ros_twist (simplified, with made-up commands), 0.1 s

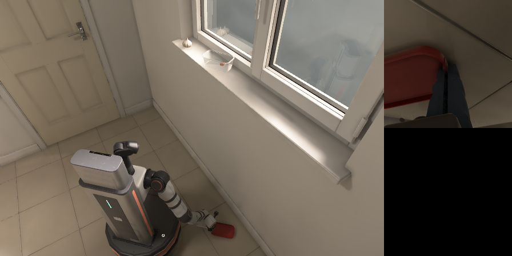R 135 -452 21, 21 0 -98, -5 100 0, 2. Camera -607 -604 1833, 67 22 -71, 25 -97 -6

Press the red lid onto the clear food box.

twist: {linear: {x: 0.000, y: 0.000, z: 0.030}, angular: {x: 0.00, y: 0.00, z: 0.00}}
gripper: {position: 0.000}
